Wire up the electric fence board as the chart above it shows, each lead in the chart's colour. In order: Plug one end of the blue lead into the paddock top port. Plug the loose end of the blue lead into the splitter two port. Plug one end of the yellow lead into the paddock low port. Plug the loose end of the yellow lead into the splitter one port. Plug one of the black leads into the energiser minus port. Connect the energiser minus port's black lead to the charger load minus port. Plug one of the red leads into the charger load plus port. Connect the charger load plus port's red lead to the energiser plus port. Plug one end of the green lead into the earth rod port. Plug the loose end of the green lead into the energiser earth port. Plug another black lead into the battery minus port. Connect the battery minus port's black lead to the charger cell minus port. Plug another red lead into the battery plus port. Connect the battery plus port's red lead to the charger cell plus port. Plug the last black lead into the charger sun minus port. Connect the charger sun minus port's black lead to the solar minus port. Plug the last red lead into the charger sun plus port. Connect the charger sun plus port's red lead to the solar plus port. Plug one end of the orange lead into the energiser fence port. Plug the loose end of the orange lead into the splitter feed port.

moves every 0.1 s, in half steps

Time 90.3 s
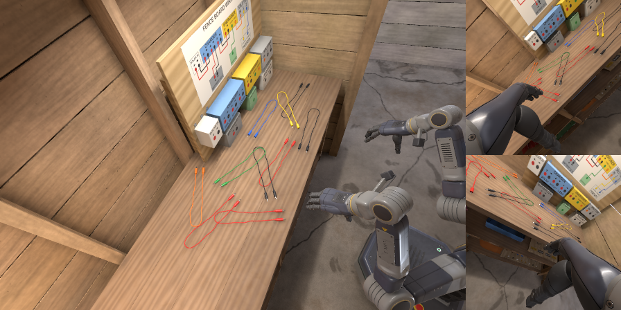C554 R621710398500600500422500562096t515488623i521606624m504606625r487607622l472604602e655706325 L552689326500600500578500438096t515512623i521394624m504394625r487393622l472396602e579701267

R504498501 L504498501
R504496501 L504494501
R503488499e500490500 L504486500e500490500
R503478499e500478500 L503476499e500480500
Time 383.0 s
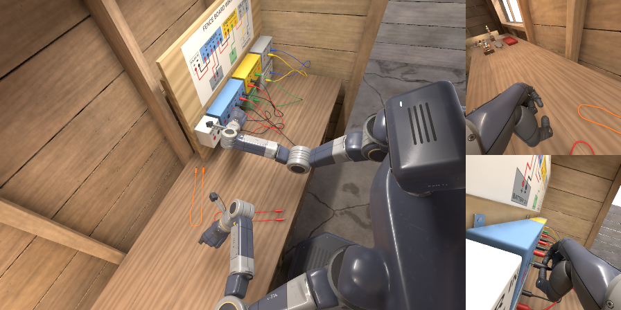C554 R470712460486578560546451574001t518535606i519556607m507545563r490543556l478542551e538704384 L442730324468590530569500572010t518471606i517435608m507457574r490460566l479461559e476676252

R486498503t505529479i507474479m500500501
R482498501i507474478
R482500501m500500499
R478498502r500500499
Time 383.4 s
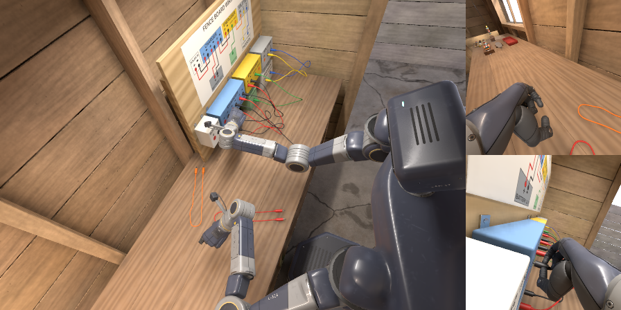C554 R468712460486578560547451574000t516537605i518558608m507545563r490543557l479542551e536702385 L442730324468590530569500572010t518471606i517435608m507457574r490460566l479461559e476677252

R477500504i507472477
R480498501
hold
R485498500
R489498500
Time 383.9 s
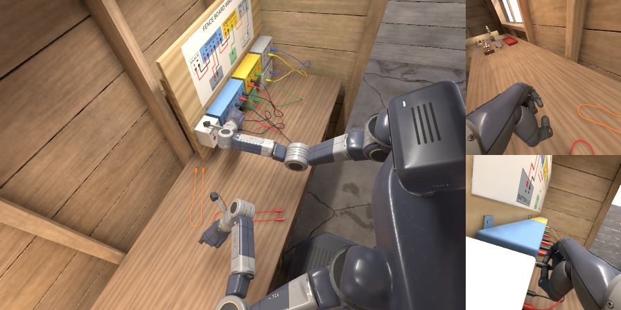C554 R467712460486578560547452574000t514538605i518559608m507545563r490543556l479542551e535700385 L442730324468590530569500572010t518471606i517435608m507457574r490460566l479461559e476677252

R499496502
R506496500500498500500
R511494500
R511494500
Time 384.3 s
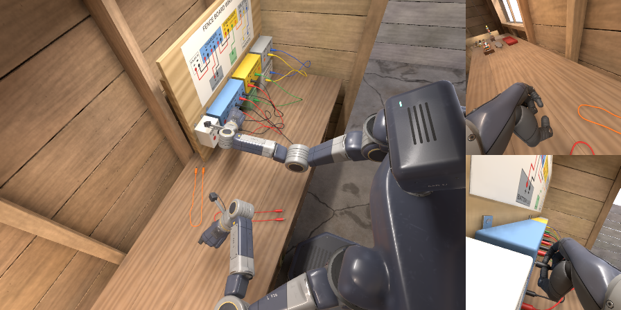C554 R468712460485578560546452574000t516538605i518558608m507545563r490543556l479542551e536702385 L441730324468590530569500573010t518471606i517435608m507457574r490460566l479461559e476677252

R509494499
hold
Rt506527478
hold
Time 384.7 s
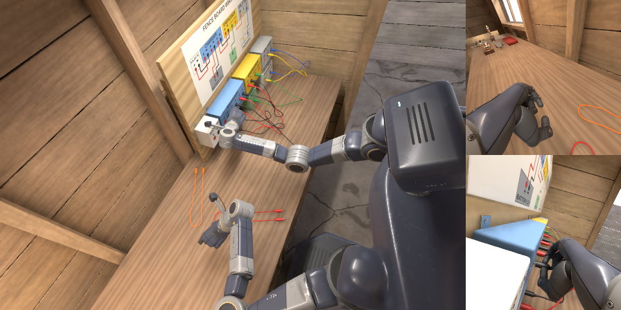C554 R468712460485578560546452574000t516538606i518558608m507545563r490543556l479542551e537703385 L441730324468590530569500573010t518471606i517435608m507457574r490460566l479461559e476676252

Rt503516489i503482489
Rt500502499i500498499
Rt501499500i500501500
Rt501498500i499503500
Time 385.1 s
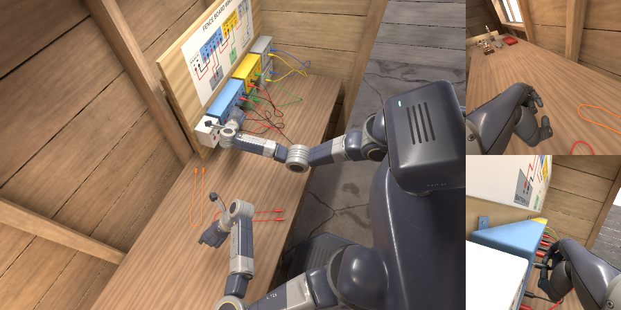C554 R469711461486578560547451574001t515536606i519559609m507545563r490543556l479542551e537703385 L441730324468590530569500572010t518471606i517435608m507457574r490460566l479461559e476676252

Rt501497500i499504500
Rt501494499i499506499m500499502r500499502l500499501
Rt501493500m500499506r500499504l500498503
Rt502496500l501497504
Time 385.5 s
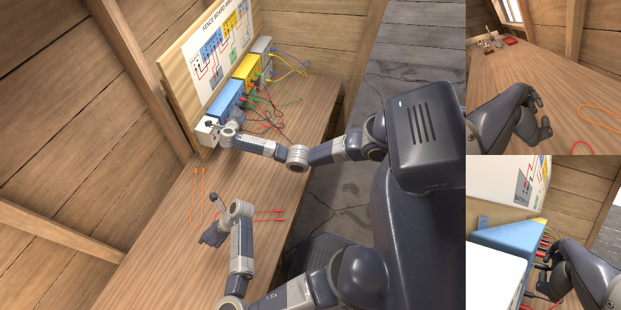C554 R469712461486578560547452574009t516530606i518565608m507544565r490542558l478541552e537703385 L442730324468590530569500572010t518471606i517435608m507457574r490460566l479461559e476676252

Rt501499501m500500506r500499506l500499505
Rm500500506
R503500499500498500500r500499505l500500503
R504502500500492500500i500499500r500500502l501499502
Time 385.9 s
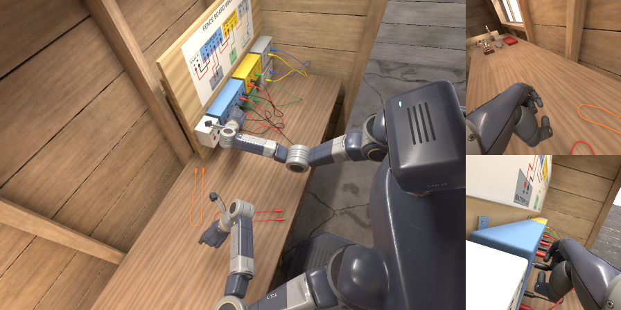C554 R469712461485578560546452574011t517529606i518566608m507544573r490540564l478540557e537703385 L441730324468590530569500572010t518471606i517435608m507457574r490460566l479461559e476676252

R506502502500488500500r500500502l500500502
R506502502500486500500m500500501l500500501
R504500500500490500500l500500501
R504500500
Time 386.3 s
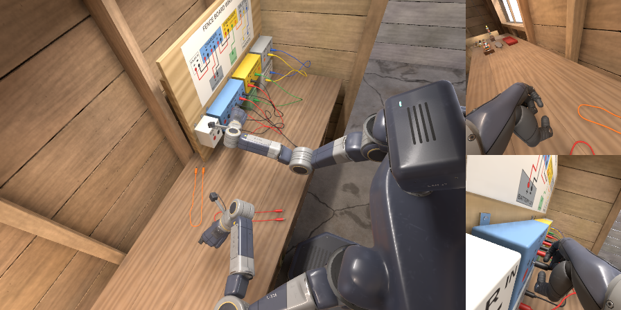C554 R469712461480579559539452578010t517529607i518565608m507544574r490540566l478539559e541707384 L442730324468590530569500572010t518471606i517435608m507457574r490460566l479461559e476676252

R502500501500498500500
hold
R503498499
hold
hold
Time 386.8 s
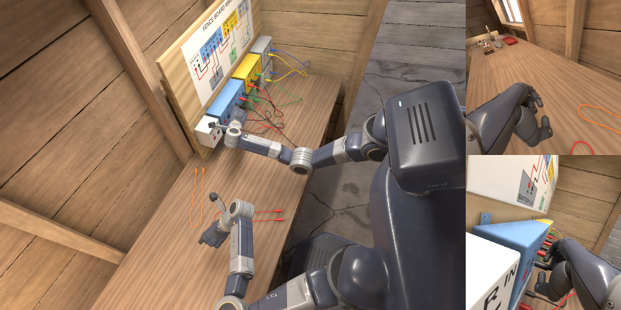C554 R469712461480579558539452578010t517529607i518565608m507544574r490540566l479539560e541708384 L441730324468590530569500572010t518471606i517435608m507457574r490460566l479461559e476676252

Rt501505500i501495500
hold
Ri500495500
Rt500502500i500495500
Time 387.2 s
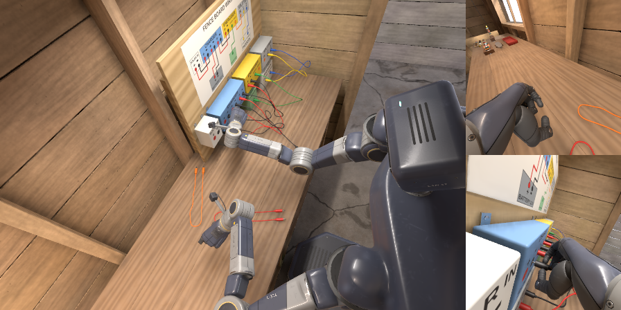C554 R469712461480579558539452578003t518533607i518560608m507544574r490540566l479539560e541708384 L441730324468590530569500572010t518471606i517435608m507457574r490460566l479461559e476676252

hold
Rt500500499i501498499
Rt501507495i502492495m500500498r500500498l500501498
Rt502515491i503486490m500500497r500500497l501500497
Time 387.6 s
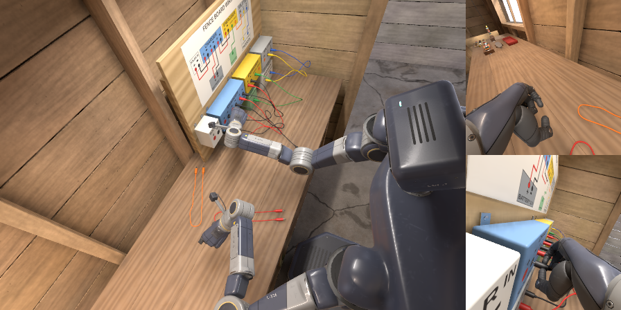C554 R469712461480579558539452578001t518534605i519557607m507544573r490540565l478539558e541708384 L442730324468590530569500572010t518471606i517435608m507457574r490460566l479461559e476676252

Rt502516490i503485489m500500497l501501497
Rt502516491i503483490m500500497r500500497l501501498
Rt502517492m500500497r500500497l501500498
Rm500500497l500500498
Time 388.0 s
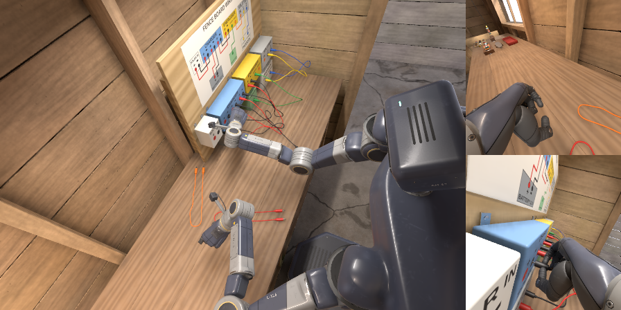C554 R469712461480579558539452578000t518535605i519557607m507544569r490540561l479540555e541708384 L441730324468590530569500572010t518471606i517435608m507457574r490460566l479461559e476676252

Rt502517491m500500497r500500497l500500498
R500498500t503523484i505478484m500500497l500500498
R494498500t504527480i506475480m500500497r500500497l500501498
R489496500t504528480i506474479m500500497l500501498
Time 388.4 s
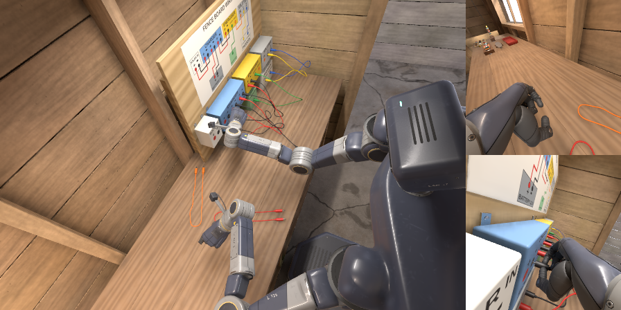C554 R469712461480579558539452578000t517536605i519557607m507544566r491540558l479540553e541707385 L442730324468590530569500572010t518471606i517435608m507457574r490460566l479461559e476676252

R483496500m500500497r499501498
R478498500m500501498l500501499
R476500501i507473478l500501499
R474500500r500501499
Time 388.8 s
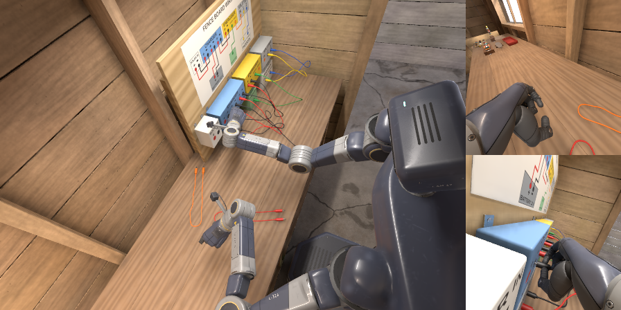C554 R467712461481579559540452578000t514537605i518558607m507545563r490541557l478542551e539705385 L442729324468590530569500572010t518471606i517435608m507457574r490460566l479461559e476676252

hold
hold
R486500497r500502499
R490500498
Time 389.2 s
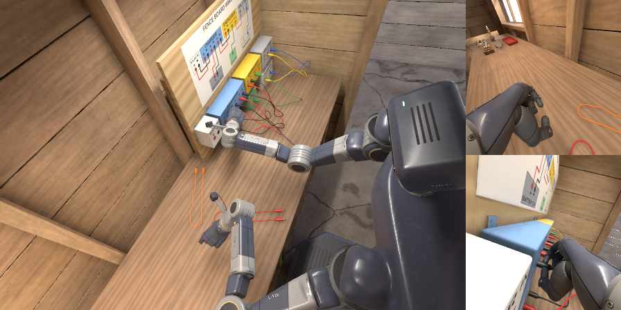C554 R466712461480578559540452578000t515538604i518559608m507545563r490543556l478542551e538704385 L442730324468590530569500572010t518471606i517435608m507457574r490460566l479461559e476677252

R501498498
R509496499
R512496498
R512496498
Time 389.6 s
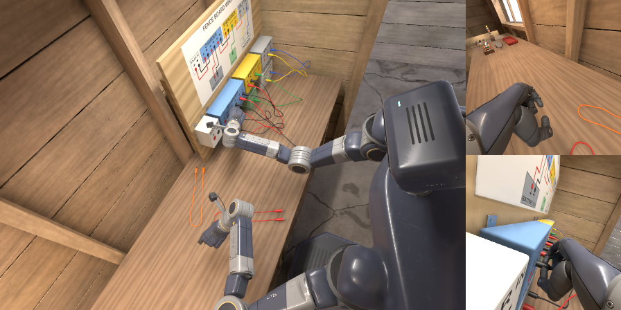C554 R467712461480579558539452578000t516538605i518558608m507545563r490543556l478542551e540706385 L441730324468590530569500573010t518471606i517435608m507457574r490460566l479461559e476677252

hold
hold
hold
hold
R504498500
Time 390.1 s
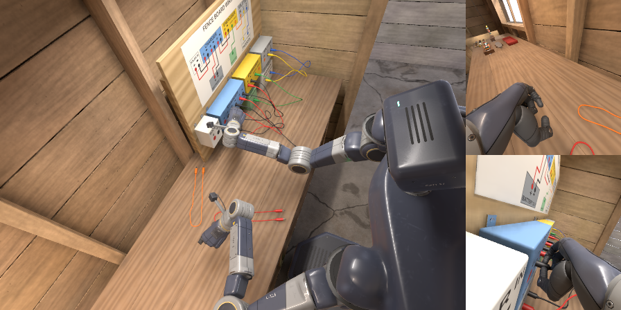C554 R467712461480579558538451579000t517538605i518558608m507545563r490543556l478542551e540706385 L441730324468590530569500573010t518471606i517435608m507457574r490460566l479461559e476676252

hold
hold
hold
Rt503518488i504480487
Rt501505498i501494498
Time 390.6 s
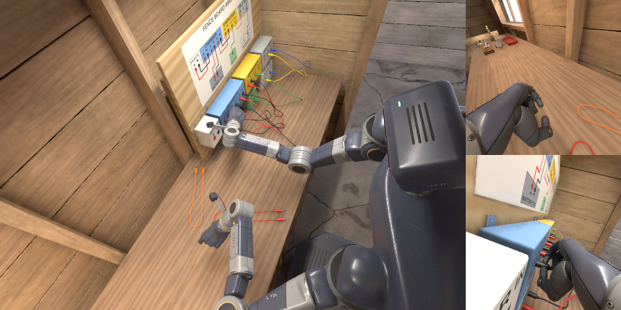C554 R467712461480579558539451578000t516537605i519558608m507545563r490543556l478542551e540706385 L441730324468590530569500572010t518471606i517435608m507457574r490460566l479461559e476676252

Rt500499500i500501500
Rt500498500i499502500
Rt500497499i499503499
Rt500495499i499505499m500500501r500499501l500500501
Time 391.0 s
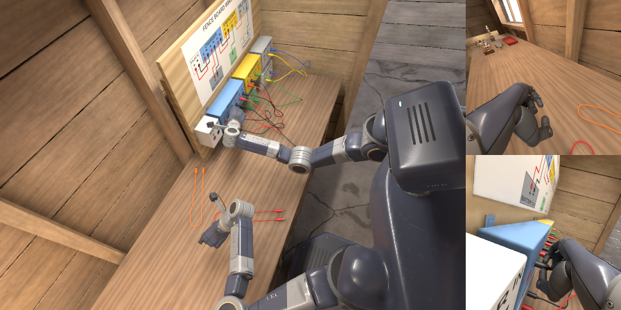C554 R467712461480579559539451578004t517534605i518561608m507545563r490543556l478542551e540706385 L442730324468590530569500572010t518471606i517435608m507457574r490460566l479461559e476676252

R504498500t500494501i499506499m500499505r500498504l501498503
Rt501496501i500503500m500498507r500499503l501497504
R503496499m500499507r500498506l500499504
R504490495m499500506r500499504l500499503
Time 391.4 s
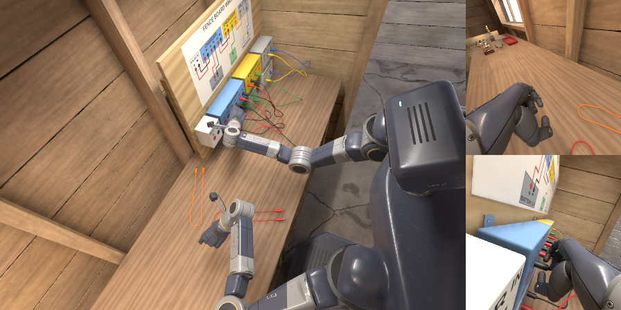C554 R468712461480579558539452578010t517529606i518565607m507543571r490541561l478540555e540706385 L442730324468590530569500572010t518471606i517435608m507457574r490460566l479461559e476676252

R507482492499498502500r500500504
R512476487m500500503r500500503l500500502
R518470483498494499500l500500502
R532468479498486499500m500500501r500500502
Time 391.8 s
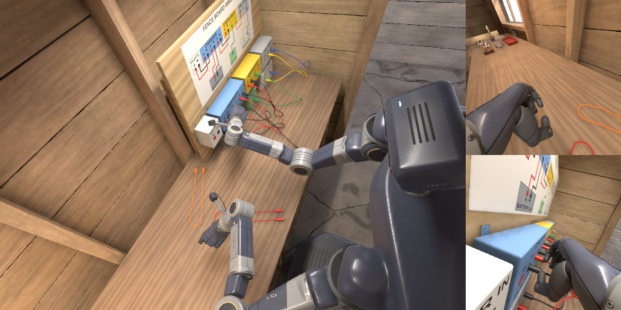C554 R470706458477579557536452580010t517529606i518565608m506543574r490541565l478539558e541708384 L441730324468590530569500572010t518471606i517435608m507457574r490460566l479461559e476676252

R550470477495476502500r500500502l501500502
R565480479492464503500
R571490479490454503500
R571496479490450503500
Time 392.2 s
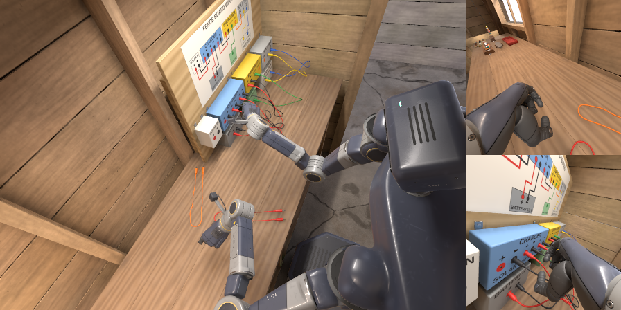C554 R483703453461582543512458590010t517529606i518565608m506543574r490541566l479539559e555720381 L442730324468590530569500572010t518471606i517435608m507457574r490460566l479461559e476676252

R570496481491450501500
R568500482491450501500
R565504483490448498500
R565508483490448498500
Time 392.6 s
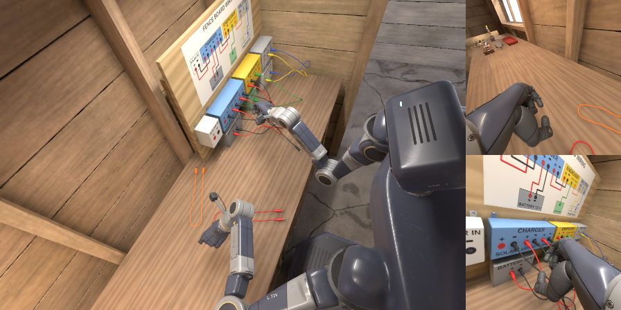C554 R497704448450584520477465591010t517529606i518565608m506543574r490541566l479539560e569727379 L442730324468590530569500572010t518471606i517435608m507457574r490460566l479461559e476676252

R565512483490448498500
R564516485491448496500
R564518487491448494500
R562520486491446494500
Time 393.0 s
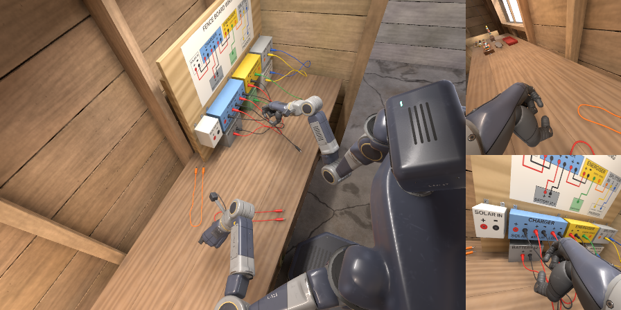C554 R511708445450586495443472577010t517529606i518565608m506543574r490541566l479539560e576728381 L442730324468590530569500572010t518471606i517435608m507457574r490460566l479461559e476677252

R562520486491446494500
R562518486492448493500
R562520484493448491500
R561520483493448491500
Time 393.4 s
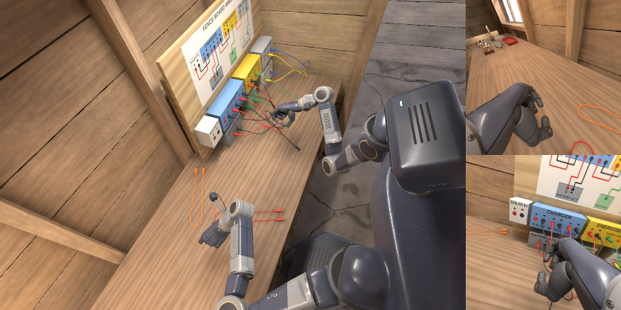C554 R525713441462588473416479551010t517529606i518565608m506543574r490541566l479539560e578726388 L442730324468590530569500572010t518471606i517435608m507457574r490460566l479461559e476677252

R558520485495448491500
R553518487497452492500e520486542
R548518489497458492500e546488542
R542524491497456490500e573486544
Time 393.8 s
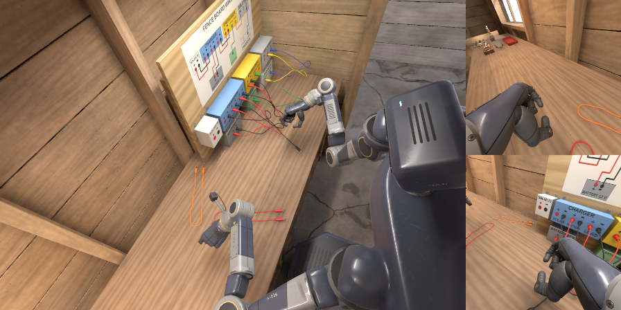C554 R536717438479589460403486519010t517529606i518565608m506543574r490541566l479539560e583724397 L442730324468590530569500572010t518471606i517435608m507457574r490460566l479461559e476677252

R538534492498452488500e585478547
R532546496500450489500e573474544
R522554500499450491500e551470544
R511560504500450489500e528466544
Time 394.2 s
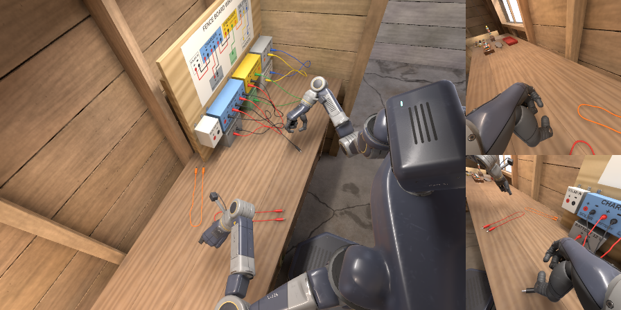C554 R543728438502590455402493481010t517529606i518565608m506543574r490541566l479539560e598718407 L442730324468590530569500572010t518471606i517435608m507457574r490460566l479461559e476677252

R506566507502450490500e509466542
R502568505504454491500e503468536
R503566503505462493500e504470532
R504556501503476497500e508476523
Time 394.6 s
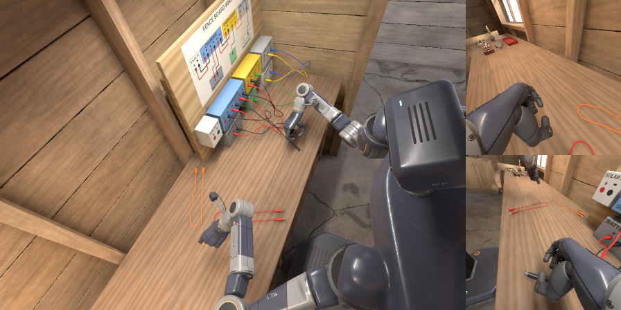C554 R544742440521590461412500452010t517529606i518565608m506543574r490541566l479539560e600711415 L441730324468590530569500572010t518471606i517435608m507457574r490460566l479461559e476676252

R503542499503488499500e510486513
R501524498e510492508
R501510498e508492507
hold
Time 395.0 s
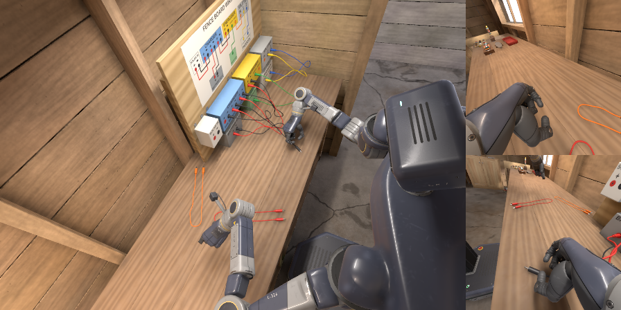C554 R545747440523590462414501449010t517529606i518565608m506543574r490541566l479539560e602709417 L442730324468590530569500572010t518471606i517435608m507457574r490460566l479461559e476677252

hold
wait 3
R499498497
R498498495
R498498495
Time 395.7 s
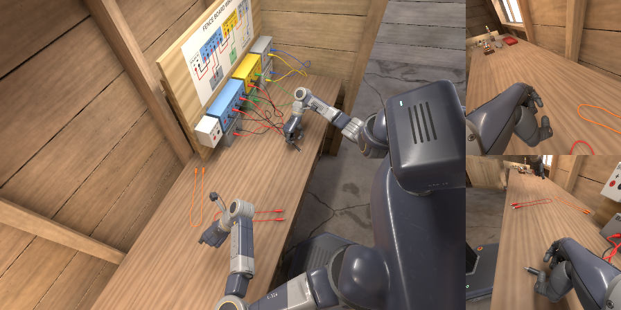C554 R544747440523590462414500449010t517529606i518565608m506543574r490541566l479539560e602709417 L442730324468590530569500572010t518471606i517435608m507457574r490460566l479461559e476677252

hold
hold
R503514493
R506530485
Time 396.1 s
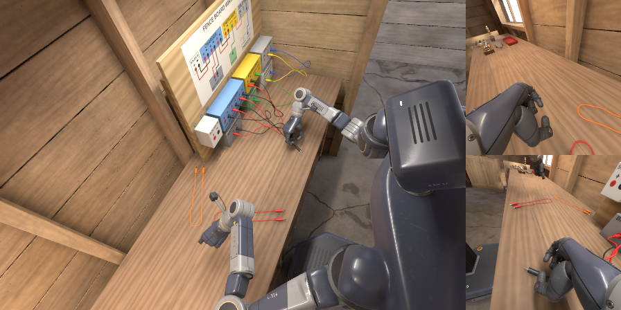C554 R544749439523590462414500449010t517529606i518565608m506543574r490541566l479539560e602710417 L442730324468590530569500572010t518471606i517435608m507457574r490460566l479461559e476677252

R507532483499502502500
R505526487
R503522493
R501520496
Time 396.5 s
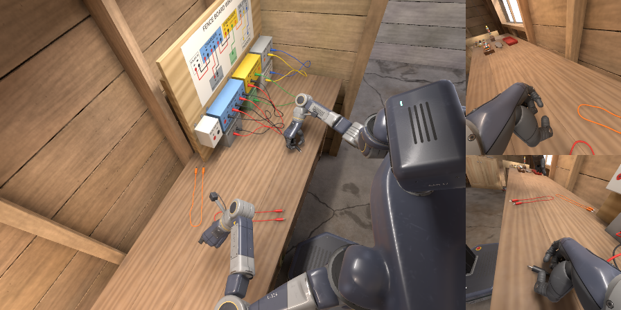C554 R545755437522590462413500450010t517529606i518565608m506543574r490541566l479539560e603712413 L442730324468590530569500572010t518471606i517435608m507457574r490460566l479461559e476677252

R501518498
R501516498
R501512498
R501510498
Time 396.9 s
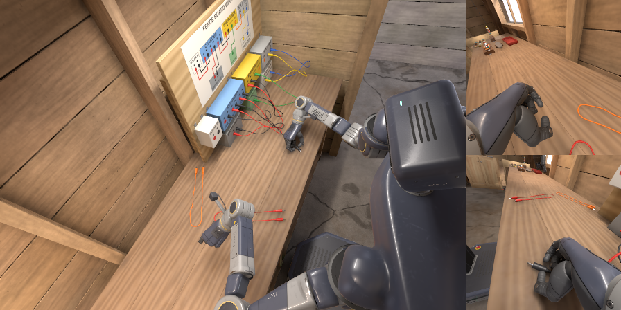C554 R545759437522590462414500450010t517529606i518565608m506543574r490541566l479539560e602713413 L442730324468590530569500572010t518471606i517435608m507457574r490460566l479461559e476677252

hold
hold
Rt500504500i500496500
Ri500495500
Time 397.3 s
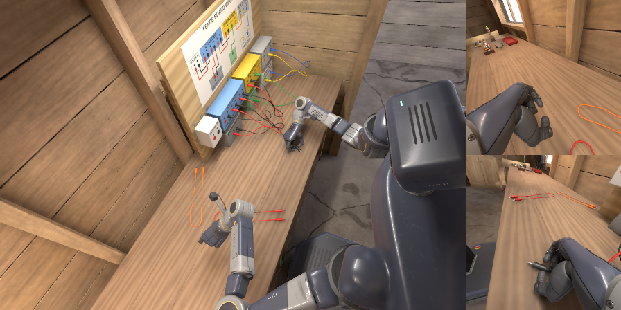C554 R545759437522590462414500450008t518530606i518563608m506543574r490541566l479539560e602713413 L442730324468590530569500572010t518471606i517435608m507457574r490460566l479461559e476677252

hold
Rt500503500i501495500
Ri501495500
hold
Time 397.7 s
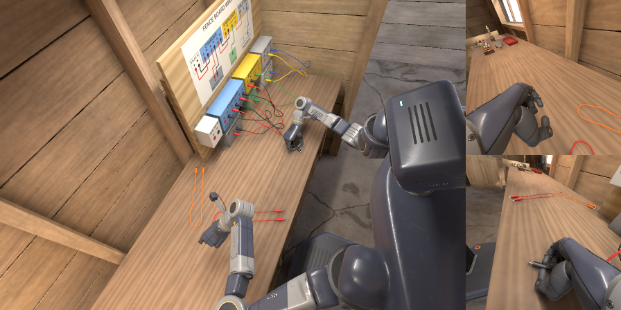C554 R545759437522590462413500450002t518533606i519558608m506543574r490541566l479539560e602713413 L442730324468590530569500572010t518471606i517435608m507457574r490460566l479461559e476677252

Rt500499500i500499499r500500499
Rt500504498i500495497m500500498r500500497l500500498
Rt500509496i501492495m500500497
Rt500506497i501494497m500500497r500500497l501500497
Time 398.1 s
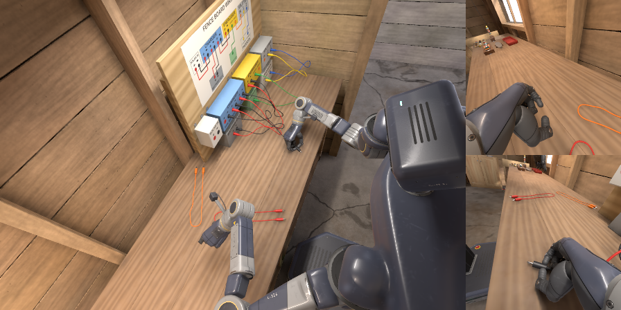C554 R545760437522590462413500450001t518534605i519557607m506543572r490541564l479539558e602713413 L442730324468590530569500572010t518471606i517435608m507457574r490460566l479461559e476677252

Rt500504499i501496499m500500497r500500497
Rm500500497l501500498
Rm500500497r500500497l500500498
Rm500500497l500500498
Rt500504498m500500497r499500497l500500498
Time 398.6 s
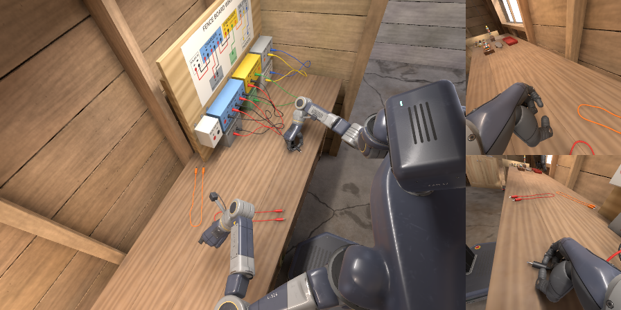C554 R545759437522590462413500450001t518534606i519557608m506543568r491540560l479540555e602713413 L442730324468590530569500572010t518471606i517435608m507457574r490460566l479461559e476677252

R503498499m500500497l500501498
R503492499m500500497r500501497l500501498
R501482498
R501472498t500505498i500494497m500501498r500501498l500501498
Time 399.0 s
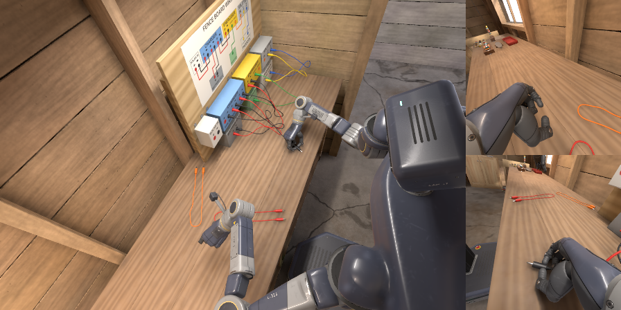C554 R545758437522590462413500450001t518534606i519557608m506543564r490541557l479541552e602713413 L442730324468590530569500572010t518471606i517435608m507457574r490460566l479461559e476677252

R501462496
R501444496500504500500e510490508
R500424496500508500500m500501499r500502499e522482515
R497400490500518500500e541470521
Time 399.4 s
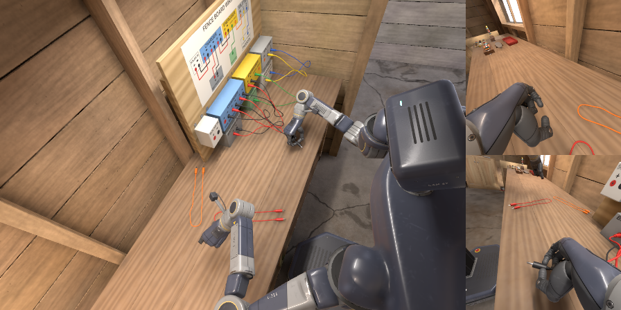C554 R545746436521590461412500452001t517534606i518557608m506545563r490542556l478541551e605711415 L442730324468590530569500572010t518471606i517435608m507457574r490460566l479461559e476677252

R496382488500526500500e559456526
R496374483500532500500i501494497e561446525
R495374481498536499500t501507497i502493497e545458516
R493372480497536501500t501508496i502492496e527468513
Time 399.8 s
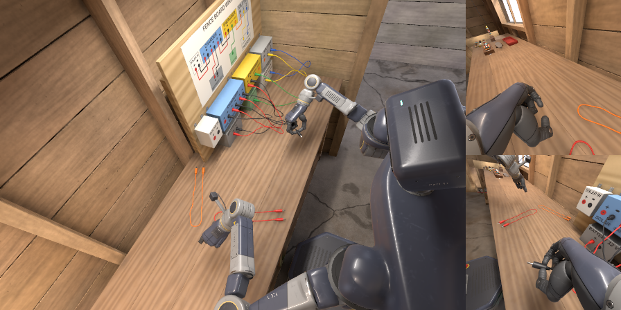C554 R543720433512590458404500473002t518534606i519557608m506545562r490543556l478541551e617701419 L442730324468590530569500572010t518471606i517435608m507457574r490460566l479461559e476676252

R489374480497538501500t501509496i502491495e516472515
R479386483498544499500t501510495i501490494e510470517
R465404486500550500500t501512494i501489494e504472517
R452436491500554500500e499482513
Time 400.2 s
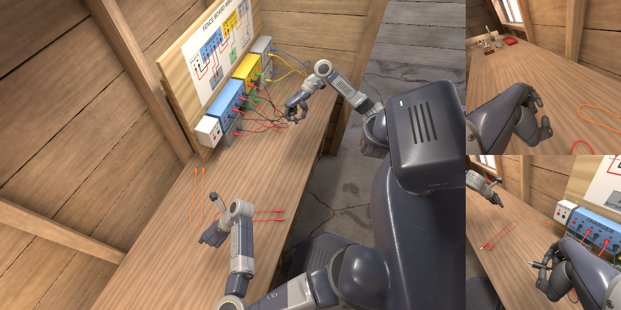C554 R538695430498590457400500506001t518534606i519556607m506545562r490543556l478541551e620695423 L442730324468590530569500572010t518471606i517435608m507457574r490460566l479461559e476676252

R440466493497556501500i502489494e492492510
R433486495497556501500
R431496496500556500500
R430500498500554500500t501511495i502490495
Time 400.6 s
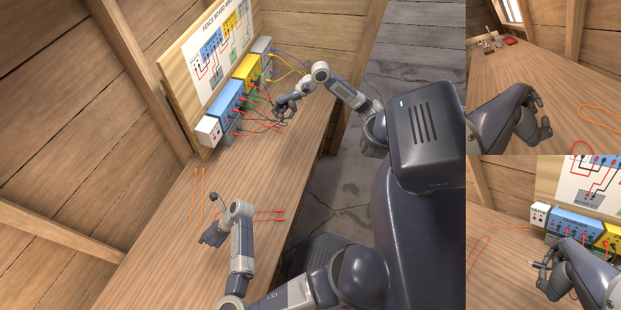C554 R523691429481590461411501545001t518535606i519556608m506545562r490543556l478541551e617693425 L442730324468590530569500572010t518471606i517435608m507457574r490460566l479461559e476677252

R430498498500554500500t501512494i502489494
R429498495500556500500
R429498495502556501500t502512494e439472529
R429500495502556501500e428470529
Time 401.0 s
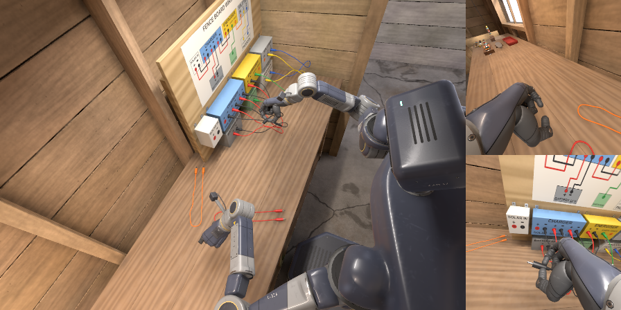C554 R507691429467590472436501577001t517535606i519556608m506545562r490543556l478541551e606689430 L442730324468590530569500572010t518471606i517435608m507457574r490460566l479461559e476676252

R429500493499556502500t501511494i502490494e410468524
R434502493499556502500t501512494i502489494
R438506492500554500500
R447514487500554500500t501508496i502492496
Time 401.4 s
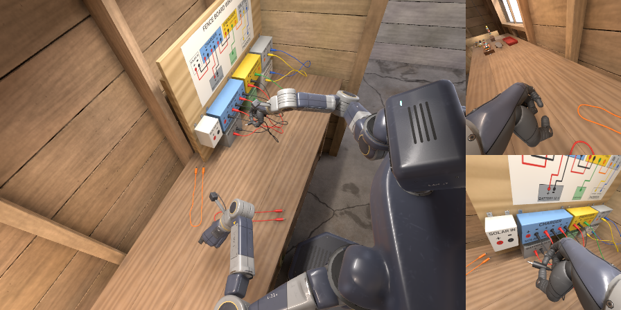C554 R491692429458590487472501596001t518535606i518556608m506545562r490543556l478541551e586683434 L442730324468590530569500572010t518471606i517435608m507457574r490460566l479461559e476676252

R457524485502556501500t501505497i501495497l500501500
R466532482502556501500e408494478
R469538481500554500500e412498471
R460546488500554500500e410504461
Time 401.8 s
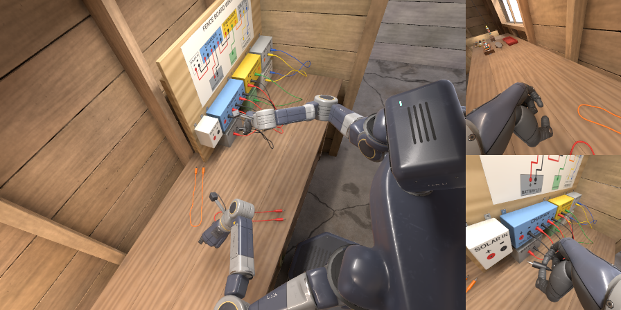C554 R483699426457590506513500599002t518534606i518557608m506545562r490543556l478542551e566682429 L442730324468590530569500572010t518471606i517435608m507457574r490460566l479461559e476676252

R447554498500552500500e411506453
R436550515500536500500e425500455
R431540526500520500500t500506497i501494497e442494462
R443526529500512500500t500507497i501493497e456488471
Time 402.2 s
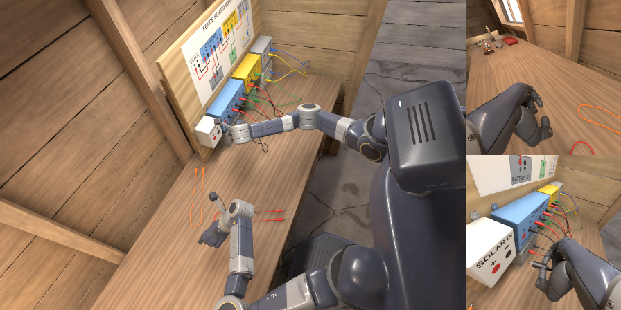C554 R469710429461590517540500592002t518534606i518557608m506545562r490543556l478542551e550682420 L441730324468590530569500572010t518471606i517435608m507457574r490460566l479461559e476676252

R458516524501508503500t501509496i502492496
R474506516t501510495i502490495
R485502509t501511494i502489494
R494500504500500500500t501510495i501491495
